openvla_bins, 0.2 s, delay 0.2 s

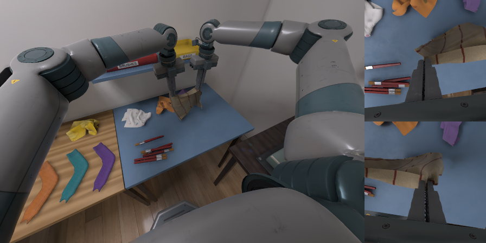R 92 -194 684, -8 63 77, 90 -28 33, 3. L -50 -147 641, 5 59 80, 91 -36 21, 1. Base. Head -23 49. Camera 651, 0 -65 -76

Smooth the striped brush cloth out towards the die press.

129 134 132 128 128 128 0 128 134 132 128 128 128 0 128 128 128 128 128
